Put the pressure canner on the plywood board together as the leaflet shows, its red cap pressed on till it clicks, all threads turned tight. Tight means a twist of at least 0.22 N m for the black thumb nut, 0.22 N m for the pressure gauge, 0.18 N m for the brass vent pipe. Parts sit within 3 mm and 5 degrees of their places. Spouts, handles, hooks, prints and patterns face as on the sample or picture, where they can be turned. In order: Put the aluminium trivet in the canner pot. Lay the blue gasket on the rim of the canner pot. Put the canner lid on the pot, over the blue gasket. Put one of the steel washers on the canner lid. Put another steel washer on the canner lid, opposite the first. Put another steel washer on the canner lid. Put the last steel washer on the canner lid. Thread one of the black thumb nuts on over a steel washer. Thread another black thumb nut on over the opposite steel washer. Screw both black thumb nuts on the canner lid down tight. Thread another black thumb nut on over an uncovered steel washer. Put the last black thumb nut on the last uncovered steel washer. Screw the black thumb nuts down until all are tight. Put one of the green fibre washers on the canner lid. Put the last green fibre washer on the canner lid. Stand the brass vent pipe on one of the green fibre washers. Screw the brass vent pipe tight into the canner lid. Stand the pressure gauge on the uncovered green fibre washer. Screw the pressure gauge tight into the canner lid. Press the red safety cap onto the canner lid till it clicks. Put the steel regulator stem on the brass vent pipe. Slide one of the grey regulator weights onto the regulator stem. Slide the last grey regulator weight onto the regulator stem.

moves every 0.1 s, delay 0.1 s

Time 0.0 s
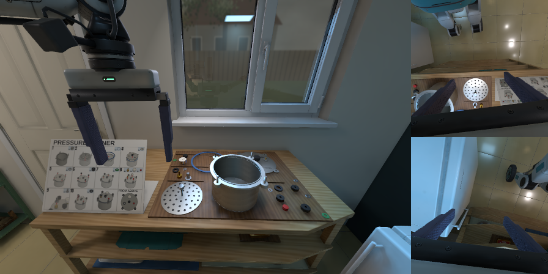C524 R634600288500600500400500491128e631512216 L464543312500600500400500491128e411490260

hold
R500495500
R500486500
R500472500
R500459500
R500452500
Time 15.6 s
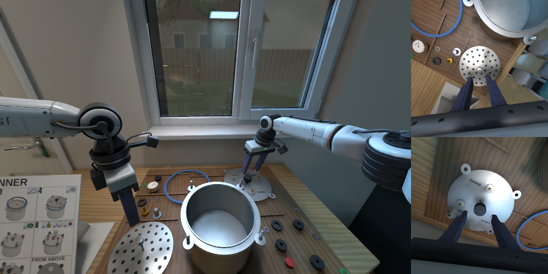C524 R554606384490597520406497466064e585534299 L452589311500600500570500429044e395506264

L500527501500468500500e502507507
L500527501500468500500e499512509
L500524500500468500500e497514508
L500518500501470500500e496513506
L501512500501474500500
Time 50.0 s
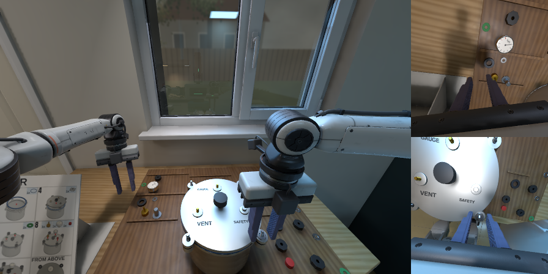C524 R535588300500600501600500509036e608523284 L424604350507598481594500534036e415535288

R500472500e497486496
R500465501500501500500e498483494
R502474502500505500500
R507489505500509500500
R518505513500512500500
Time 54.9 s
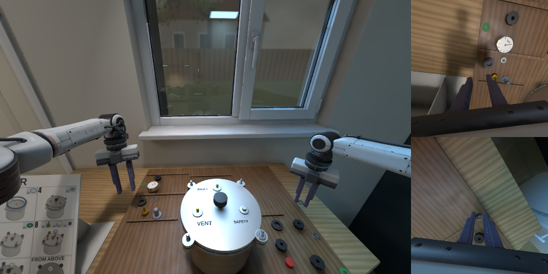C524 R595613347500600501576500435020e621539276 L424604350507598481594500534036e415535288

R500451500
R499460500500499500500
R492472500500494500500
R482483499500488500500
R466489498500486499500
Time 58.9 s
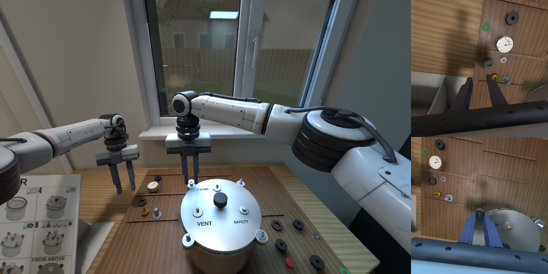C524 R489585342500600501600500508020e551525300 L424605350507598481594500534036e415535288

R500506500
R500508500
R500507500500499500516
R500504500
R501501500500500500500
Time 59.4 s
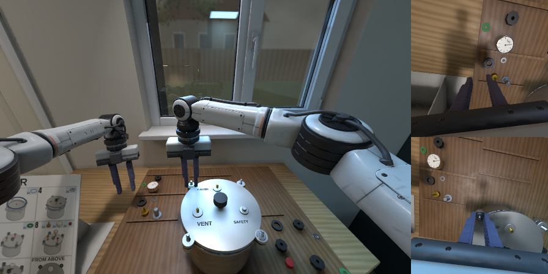C524 R488589342500600500600500509020e551526301 L424605350507598481594500534036e415535288

hold
R500500500
hold
R500499500
R500492500
R501485500
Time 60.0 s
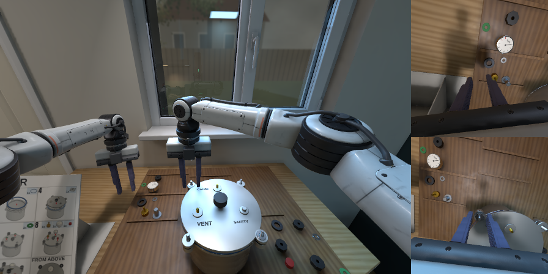C524 R489589342500600500600500508036e551526301 L424605350507598481594500534036e415535288

R506483499500502500500
R515485499500504500500e514488498
R532489497500504500500e532489499
R547494496500505500500e548493499
R555498496499504500500e554497496
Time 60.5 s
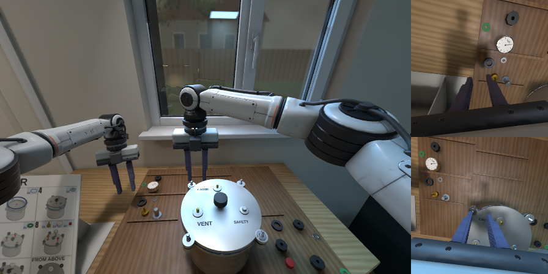C524 R496581341500600501600500504036e559521300 L424605350507598481594500534036e415535288

R558500495499503500500e555500492
R559502495499503500500e553502488
R559502495499503500500
R559503495499503499500
R559504495500503499500
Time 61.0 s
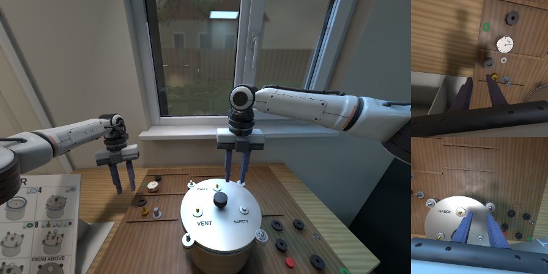C524 R528581339499600501600501497036e589521295 L424604350507598481594500534036e415535288

R558506495500503499500e541506478
R558507495499503500500e538506476
R558510495499503500500e535510475
R556514495499504499500e531512475
R550519496500505499500
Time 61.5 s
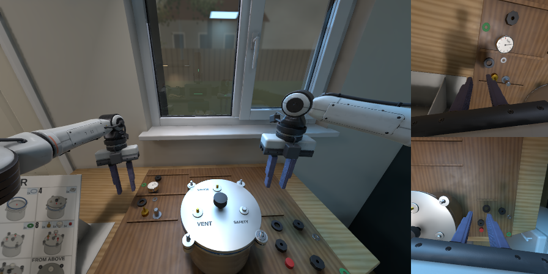C524 R564586336499600500600501490036e616528279 L424605350507598481594500534036e415535288

R541524497500505499500
R525531498500504499500
R509534499500503500500
R501529500
R500520500
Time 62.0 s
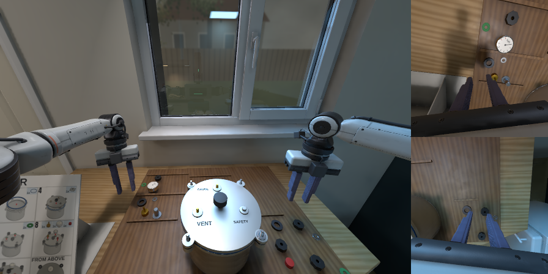C524 R579599334500600500599500483036e623534273 L424604350507598481594500534036e415535288

R500510500
hold
hold
hold
B500500495
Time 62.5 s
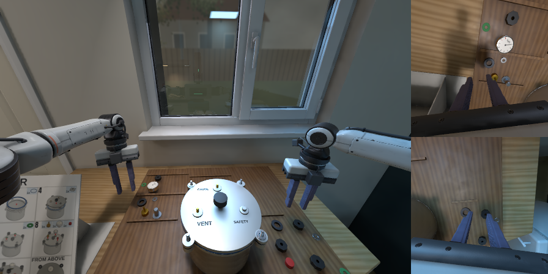C524 R579605334500600500598500483036e623536273 L424604350507598481594500534036e415535288

B500500481
R501500500 L501500500 B500500464
B500500456
L502500501 B500500460
B500500474
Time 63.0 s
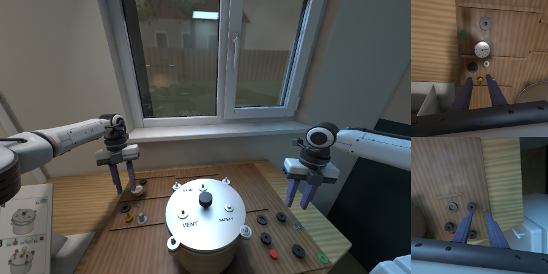C524 R579605334500600500598500482036e622536275 L424604350507598481594500534036e414535287

L498500500
R498500500 L497500499
hold
hold
hold
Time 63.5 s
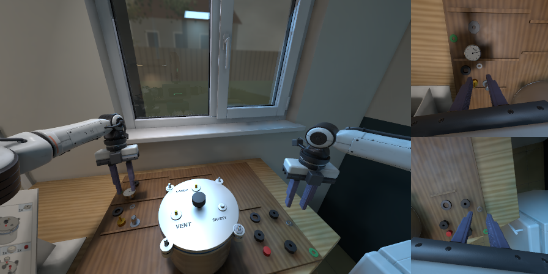C524 R579605334500600500598500483036e623536273 L424604350507598481594500534036e415535288

hold
hold
R500504500 L501505500
R501511500 L501512501
R501524500 L501523501
R501534500 L501531500
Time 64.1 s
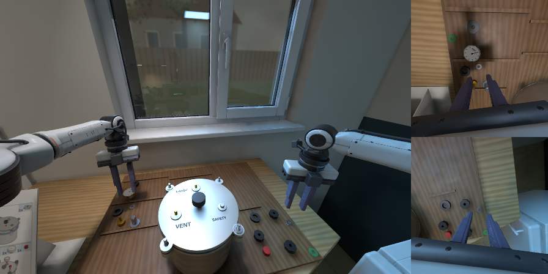C524 R579607335500600500598500483036e623537273 L424607350507598481594500534036e415536288

R500530500 L501529500
R500519500 L500520500
R500509500 L500510500
hold
hold
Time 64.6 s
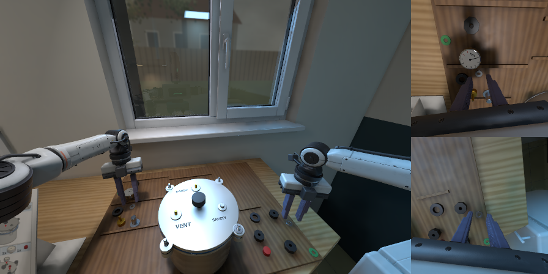C524 R579620334500600500598500483036e623542274 L424619350507598481594500534036e416543289

L500500500
R500500500 L500501500
R500504499500501500500 L500504499499499500500
R499508498 L501508498498498500500
R499512498 L501511498498496499500
R499514498 L501513498498495499500
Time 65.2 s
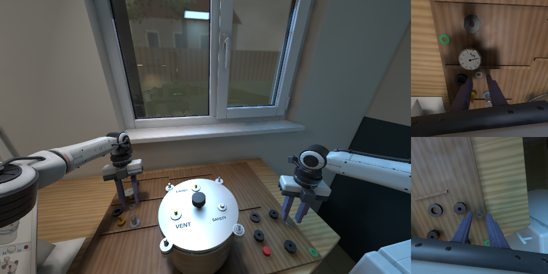C524 R579622334500600500598500482036e623542274 L424622350508597479593500536036e417544289

R499512498 L501512498
R500507500 L501508499499499500500
R501503500 L500504499
hold
R500501500
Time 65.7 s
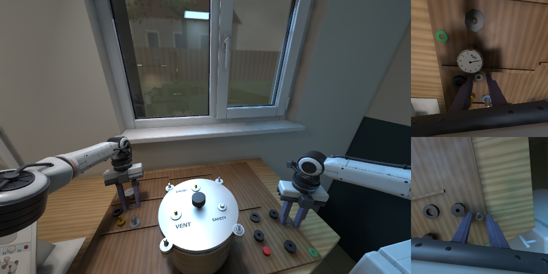C524 R579627334500600500598500482036e623544274 L425626349510597477592500540036e419548290

hold
R500500500500500500464 L499501500500500500464
hold
hold
L500501500
hold
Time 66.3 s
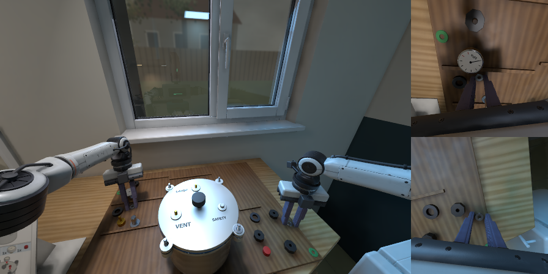C524 R579627333500600500598500482021e623544274 L424626349510597478592500540020e419548290

hold
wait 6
R500493500e498494502 L500493500
R500483500 L500483500
R499471500 L500472500
R499465500 L501466499500501500500
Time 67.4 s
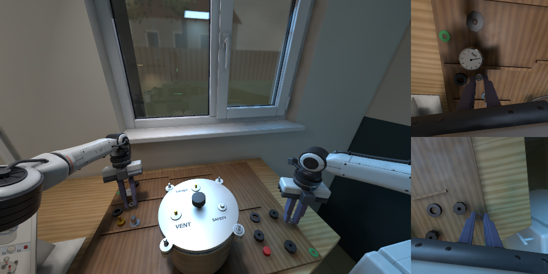C524 R579622333500600500598500482020e623542274 L424621349510597478592500540020e418546290

R492468501499497500500 L505468494500503500500
R483473502499495500500 L511474488500505500500
R470474505500495499500 L520476479499506500500
R459474507500495500500e478485522 L528475470499506500500
R453473508500495500500e472483525 L533474464500506499500
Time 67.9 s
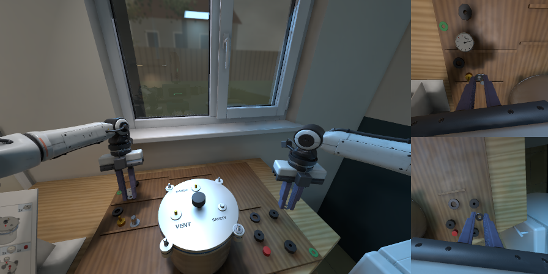C524 R569605335500600500599500489020e620537277 L431605342507597477595501533020e410534286

R450473508500496500500e468485526 L536474461499505499500e486474485
R448474508500496500500e464485525 L538475460499504499500
R447475508500496501500 L539477459499504499500
R446475508501497501500 L538477459499504500500
R446476508501497500500 L538477459499503500500
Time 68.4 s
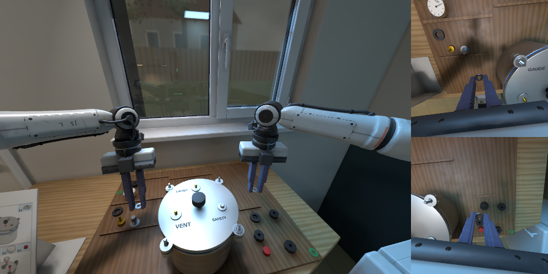C524 R540590339500600499600500496020e601528291 L452591320505597477597501524020e402520277

R448479509500496500500e452487516 L539479459499503499500
R451481508500495501500e455488511 L539480459499504499500
R463488506501494501500 L538482460499506499500
R477496504501494501500 L536486461499507500500
R490500502 L527493471499506500500
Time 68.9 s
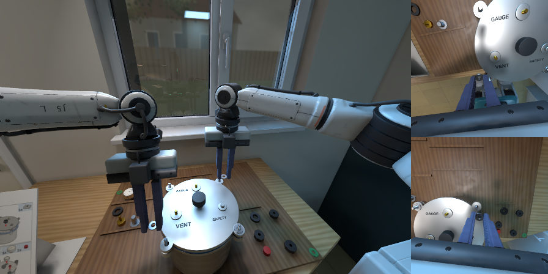C524 R515580343500600500600500506020e577522299 L472580298503597477599501515020e406510275

R497501501 L516500482499506499500e510494502
L508503491
R500500500
L501501500499500500500
L500500501
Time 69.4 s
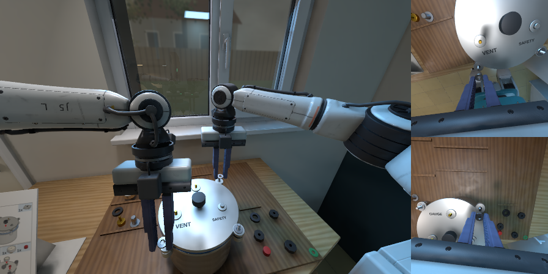C524 R514581343499600500600501507020e574523299 L479580290502597476600500508020e410507275

hold
hold
R500501503 L500500504501500500500
R499502507 L500501507
R499502508 L500502508
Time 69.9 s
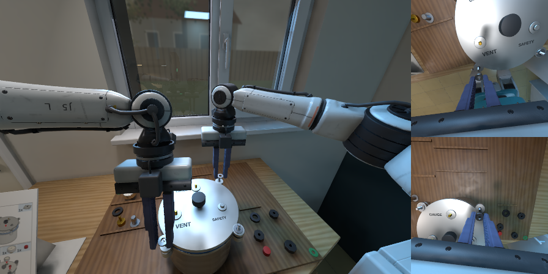C524 R514581344499600500600501507020e574523299 L479580292501597476600501508020e410508276

R499502507500499499500 L499503507
R499505504 L499505504
R500507502 L500507502
R501508501 L500508500
R501508500 L500507500
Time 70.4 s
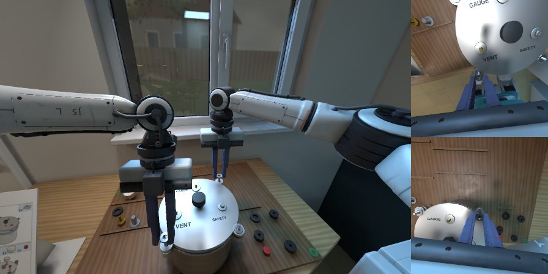C524 R513583347500600500600500508020e571524300 L479583294501597476600501508020e411509277

L500504500
hold
hold
hold
R499504500 L500503500
R499507500 L500507500
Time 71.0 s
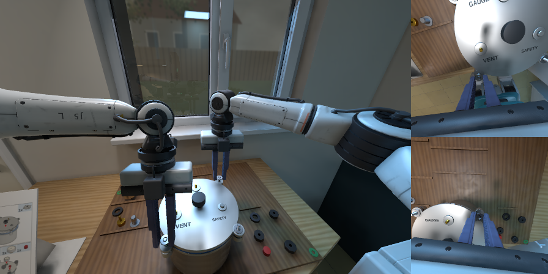C524 R513585347500600500600500508020e572525300 L479584294501597476600501508020e411510277

R500508500 L500508500
R501507500 L500507500
R500505500 L500505500
R500502500500500500515 L500502500500500499516
hold
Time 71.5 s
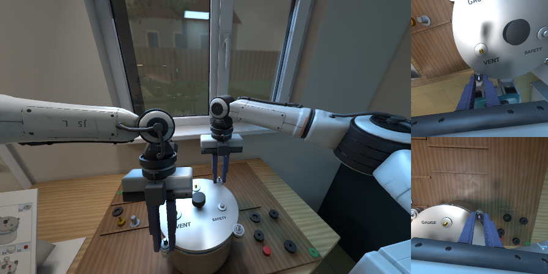C524 R513589347500600500600500508020e572527301 L479588294502597476600500508020e411511278

hold
hold
hold
hold
hold
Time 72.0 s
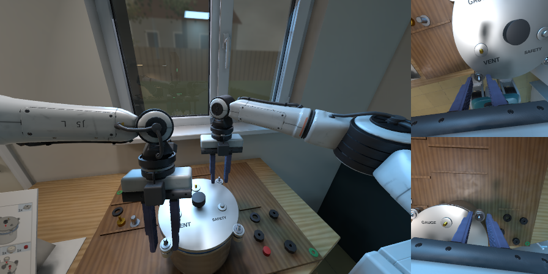C524 R513589347500600500600500508035e572527301 L479588294502597476600500508036e410512278

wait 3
R500499500 L500499500
R500493500 L500493500
R500486500 L500487501
R503483497500498500500e502489497 L499486501502496500500
R508483493500495500515 L497487500503490501514
R520490484500493500500 L489482498504482501500
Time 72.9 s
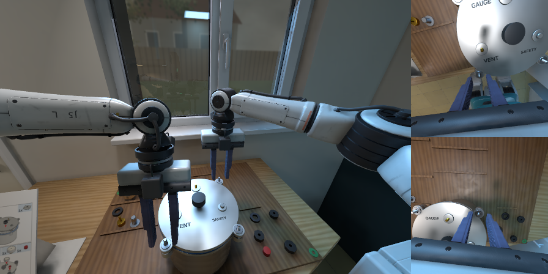C524 R515582345500600500599500512035e574524300 L478582294503598479599500515036e409509276

R532498475500493500500 L479476498505476501500
R539505469500493500500 L469470496505475502500
R541510466500494500500e551504480 L462465494505477503500
R542514466499494500500e548505477 L459463494504480503500
R540516467499493500500 L458463494503482503500
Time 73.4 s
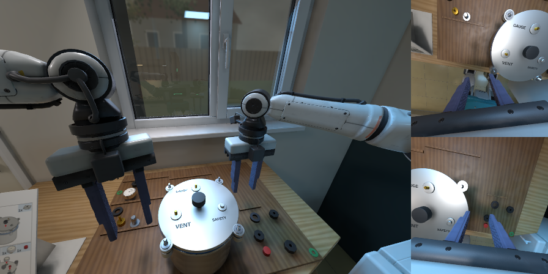C524 R533584331500600501597500523050e595524293 L463567292507599490585499553050e396502261

R532519474499492499500 L457464494503480503500e480494465
R521523482499492499500 L458465493503478504500
R510529491 L465472495503476505500
R504536498 L474481497502476506500
R501542501499500500500 L485490499501482505500
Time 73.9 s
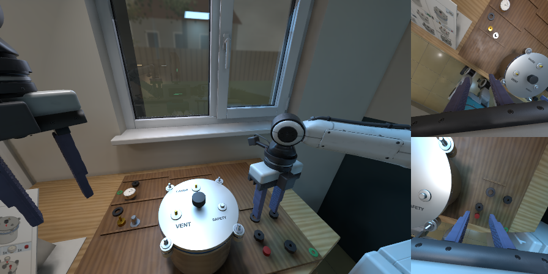C524 R546599321500600501594500534050e612533284 L441548289503600499552499586050e385500241

R500543500e500515503 L494497500501489503500
R500533500 L498499500501495502500
R500520500 L500500500
R500509500
R500503500
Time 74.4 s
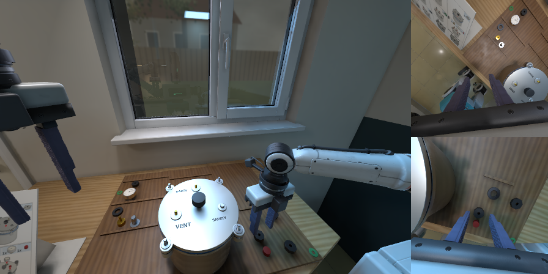C524 R546615321500600500594500534050e612538285 L439548289499600501542500591050e385499240

hold
hold
R499505500500499500500
R499511500
R499517499
R500520499
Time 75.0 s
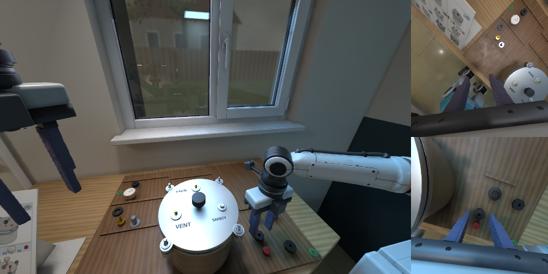C524 R546617321500600500594500535050e611540286 L439548289499600501543500590050e385499240

R500516500
R500510500
R500504500
R500501500
hold
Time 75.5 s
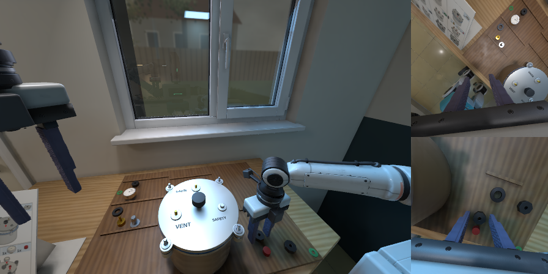C524 R546625320500600500594500535050e611543286 L439548289499600501543500590050e385499240

R500500500500499500460
R500500500500499500460
R500500500500500500460
hold
hold
R500500500500500500466
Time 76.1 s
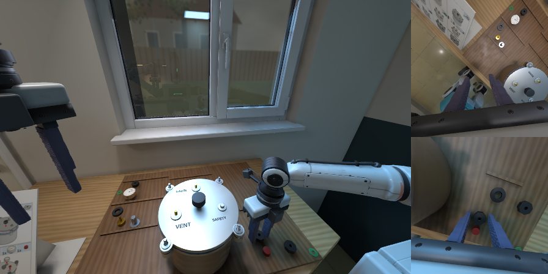C524 R545625320500600500593500536034e611543286 L439548289499600501543500590050e385499240

hold
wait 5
R500492500
R500482500
R500468500e502483497
R500455500
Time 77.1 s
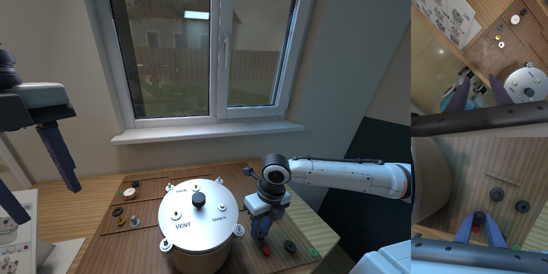C524 R546619320500600500593500536030e611539285 L439548289499600501543500590050e385499240

R500446500
R500444500
R500451499
R498460499500499500500e496483499
R491471497500495500500e492484502
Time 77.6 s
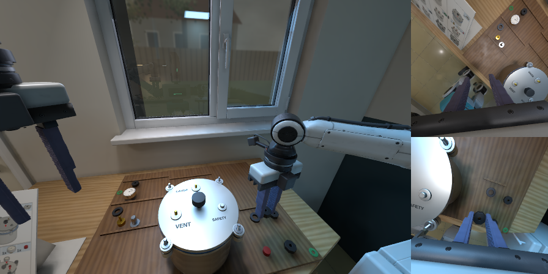C524 R546593320500600500593500536030e611531284 L439547289499600501543500590050e385499240

R482479493500490500500
R467485487500488500500
R454488481500488500500
R448491478500490500500e463486518
R447494477499492500500e459486517
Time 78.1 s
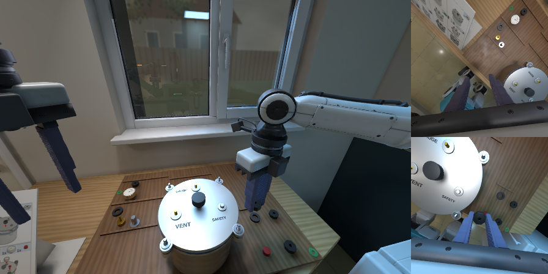C524 R531581314500600501586499551030e601523289 L439547289499600501543500590050e385499240

R446496477499493500500e457488515
R446497478500493501500e455491513
R446497478500493501500e453492510
R447497477500492501500e452493506
R451498479500491501500e454495503
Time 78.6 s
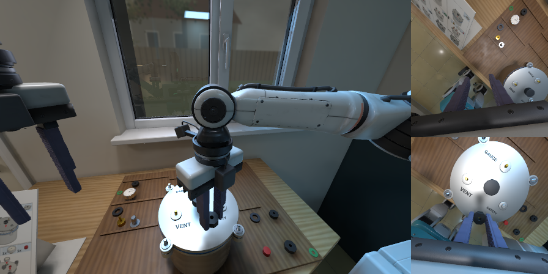C524 R501579302501600500577499563030e576517297 L439548289499600501543500590050e385499240

R457499482500490501500e459497501
R471500488500491501500
R485501493500492501500 L500500500
R494500497
R499500500
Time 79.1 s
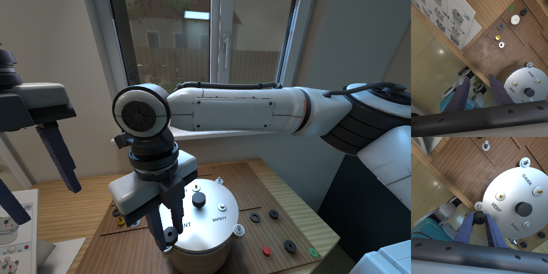C524 R482578293500600500565500576030e557516298 L439548289499600501543500590050e385499240

hold
hold
hold
R497501503
R494501506
R492502506
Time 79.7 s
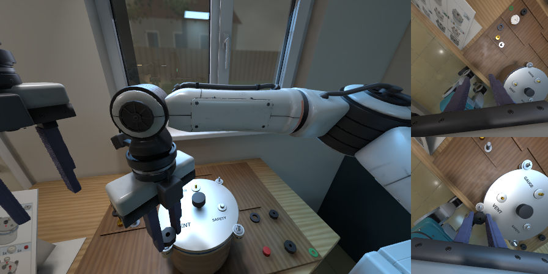C524 R481579293500600500565500576030e556516298 L439548289499600501543500590050e385499240

R493503505
R496504504
R499506501
R500508500
R500508500
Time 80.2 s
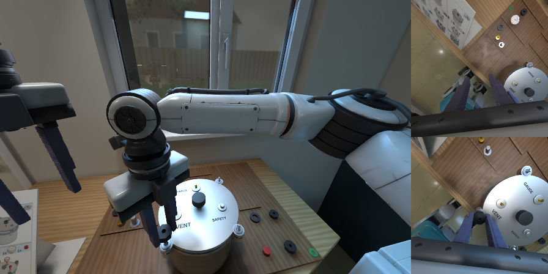C524 R478581296500600500565500576030e553518298 L439548289499600501543500590050e385499240

hold
hold
R500500500
hold
R500501500500499499500
R500504500
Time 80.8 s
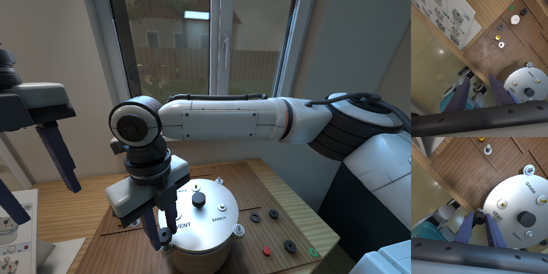C524 R478583296500600500564500577030e553519298 L439548289499600501543500590050e385499240

R500507500500500500500
R500505500
R500502500500500500519
hold
hold
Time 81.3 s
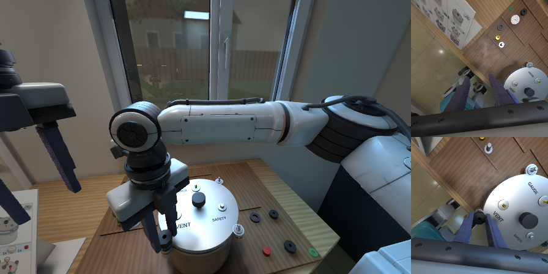C524 R478585296501600500564500577030e553520299 L439548289499600501543500590050e385499240

hold
hold
hold
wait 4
R500498500
R500492500
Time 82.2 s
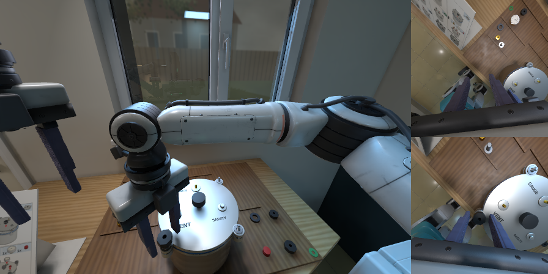C524 R478585296501600500564499577050e553520299 L439548289499600501543500590050e385499240

R500484500e501490496
R500474500e500485494
R501468500500501500500e499485493
R502477501500507500500e501489495
R504491502500514500500e503493497 L501500500
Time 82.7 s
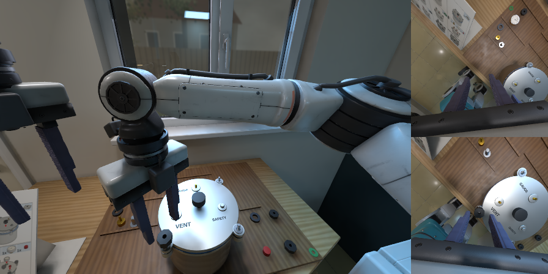C524 R478572296500600500566500575050e553514297 L439547289499600501543500590050e385498240

R512499506500523500500e512495499 L505502501500502500500
R522503511500530500500e522496500 L510505502500505500500
R535506518500533500500e535498500 L522513504500507500500
R545509522500532500500e543502500 L532522506499507500500
R550511525500529500500e546505498 L539528507499506500500
